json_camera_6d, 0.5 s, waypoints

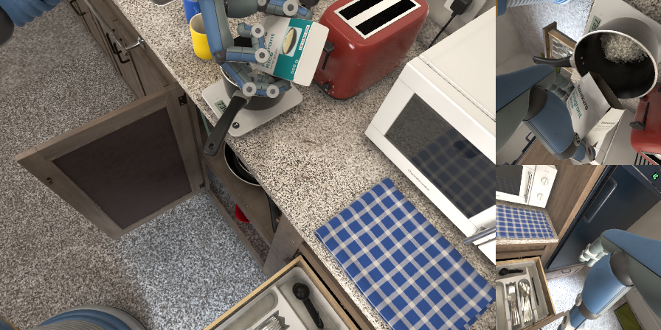R -17 366 420, -3 44 90, 99 15 -4, 154, tips 26 -17 196, 37 167 199, 7 168 200, -22 168 194. L 81 -226 721, 95 28 11, 30 -92 -26, 109, tips 26 -5 198, 42 -140 200, 11 -140 200, -18 -68 90. Camera 1237, 3 -44 -90
{"right": {"position": [-0.017, 0.366, 0.420], "rotation": [0.154, -0.886, 0.437, 0.988, 0.150, -0.042], "gripper": 0.154, "thumb": [0.026, -0.017, 0.196], "index": [0.037, 0.167, 0.199], "middle": [0.007, 0.168, 0.200], "ring": [-0.022, 0.168, 0.194]}, "left": {"position": [0.081, -0.226, 0.721], "rotation": [-0.025, -0.284, 0.958, 0.302, -0.916, -0.264], "gripper": 0.109, "thumb": [0.026, -0.005, 0.198], "index": [0.042, -0.140, 0.200], "middle": [0.011, -0.140, 0.200], "ring": [-0.018, -0.068, 0.090]}}

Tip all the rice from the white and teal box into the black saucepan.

{"right": {"position": [-0.017, 0.366, 0.420], "rotation": [0.153, -0.887, 0.436, 0.988, 0.150, -0.043], "gripper": 0.154, "thumb": [0.026, -0.017, 0.196], "index": [0.037, 0.167, 0.199], "middle": [0.007, 0.168, 0.200], "ring": [-0.022, 0.168, 0.194]}, "left": {"position": [0.107, -0.187, 0.717], "rotation": [-0.167, -0.615, 0.771, 0.488, -0.731, -0.477], "gripper": 0.094, "thumb": [0.027, -0.016, 0.199], "index": [0.042, -0.134, 0.200], "middle": [0.011, -0.134, 0.199], "ring": [-0.019, -0.068, 0.091]}}
